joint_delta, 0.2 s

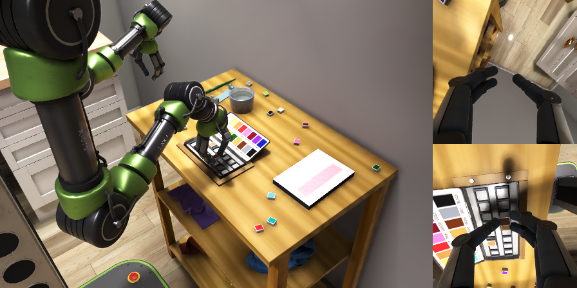R joints -25 -11 116 -18 -69 -152, 426 -92 39, 0 0 -100, -100 3 0, 15, tips 0 -17 145, 12 15 146, -12 15 146. L joints 12 12 94 -42 -108 -94, 501 381 67, 0 0 -100, -35 94 1, 25, tips 0 22 145, 12 -20 146, -12 -20 146. Torso joints 697. Base. Camera -32 -770 771, 43 63 -65, 79 -61 -6

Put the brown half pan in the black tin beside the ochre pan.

R500499495501506502486t500503499i500497499m500498499 Lt500500500i500500500m500500500 B500500500
